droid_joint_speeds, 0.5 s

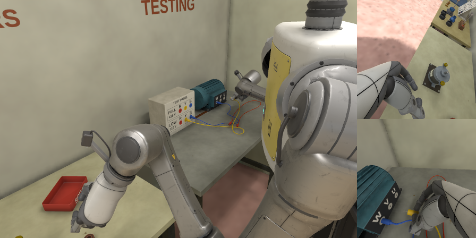R joints -27 33 44 94 19 -61 101, 197 -865 79, 62 -15 -77, -48 -85 -22, 0, tips 18 40 122, 20 62 124, 7 49 68, -11 46 60. L joints 14 2 -23 133 -20 -115 133, 542 185 225, 72 -39 -57, 1 -82 58, 9, tips 17 -33 122, 18 -69 123, 7 -47 80, -11 -44 71. Torso joints 693. Base. Camera 216 548 649, 20 -87 -45, -98 -20 -4

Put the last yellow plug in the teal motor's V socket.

[0.22, 0.15, -0.10, -0.40, -0.02, 0.02, -0.03, 1.00, 0.000, 0.000, 0.000, 0.000, 0.000, 0.000, 0.000, 0.000, 0.000, 0.000, 0.000, 0.000, 0.00, 0.00, 0.00, 0.00, 0.00, 0.00, 0.00, 0.91, 0.000, 0.000, 0.000, 0.000, 0.000, 0.000, 0.000, 0.000, 0.000, 0.000, 0.000, 0.000, 0.000, 0.000, 0.000, 0.000]
